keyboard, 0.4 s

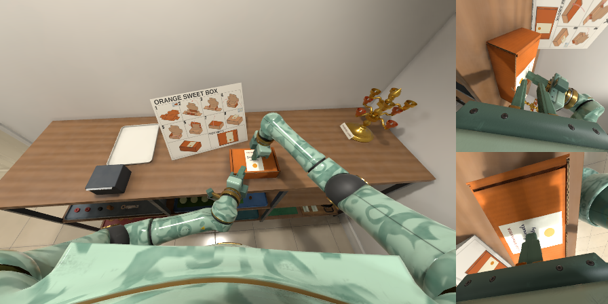R 121 580 392, -17 99 -1, 6 0 -100, 0. L 60 547 299, 37 30 88, 2 -95 31, 21. Base. Head 2 54. Camera 658, 0 81 59, 100 0 0

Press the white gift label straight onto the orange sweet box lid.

R> d1 r7 s12 L> a67 r26 s2 k5 e7 z9
